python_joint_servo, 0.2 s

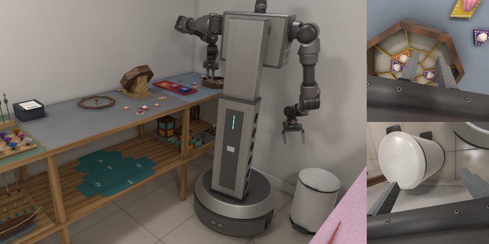R joints 1 13 -24 70 -45 -88 74, 259 -278 534, -29 -31 -90, 8 93 -35, 110. L joints 82 68 -113 129 -68 -20 139, 328 404 843, 0 0 -100, 15 99 0, 32. Torso joints 766. Base. Camera -1621 -518 1423, 79 46 -40, 52 -86 3
right.servo_j([0.011, 0.228, -0.412, 1.217, -0.779, -1.530, 1.284])
right.gripper.move(0.110)
left.servo_j([1.440, 1.184, -1.966, 2.250, -1.186, -0.358, 2.427])
left.gripper.move(0.032)
torso.move(0.766)
base.move(0.000, 0.000, 0.000)

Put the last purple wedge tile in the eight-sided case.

right.servo_j([0.010, 0.228, -0.412, 1.220, -0.780, -1.531, 1.285])
left.servo_j([1.445, 1.235, -1.961, 2.243, -1.186, -0.344, 2.239])
left.gripper.move(0.039)
